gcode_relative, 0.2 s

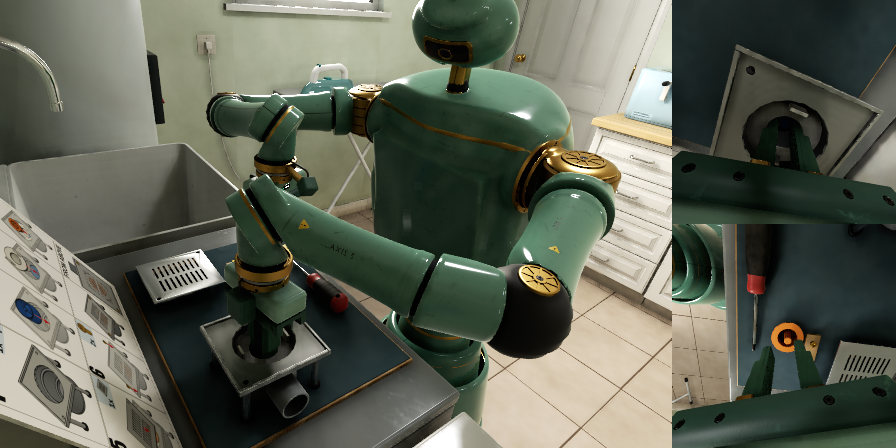R 426 -91 96, 1 -1 -100, 94 35 0, 26. L 553 110 58, 1 1 -100, -17 99 1, 16. Base. Camera 754 494 499, -55 -68 -48, -81 59 8

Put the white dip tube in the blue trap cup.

T2 G91 G1 X-0.7 Y0.7 Z-0.2 A-0.4 B0.0 C0.0 S7.8
